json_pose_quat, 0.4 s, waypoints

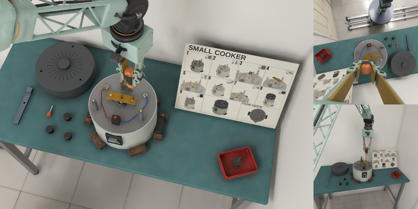R 731 -457 1118, -1 2 -100, 32 95 1, 31. Base. Camera 168 -679 2141, 43 10 -90, 24 -97 0
{"arm": {"position": [0.731, -0.457, 1.118], "rotation": [0.008, -0.164, -0.986, -0.007], "gripper": 0.031}, "base": [0.000, 0.000, 0.000]}

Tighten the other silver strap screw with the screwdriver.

{"arm": {"position": [0.731, -0.455, 1.121], "rotation": [0.009, 0.124, -0.992, -0.005], "gripper": 0.000}}
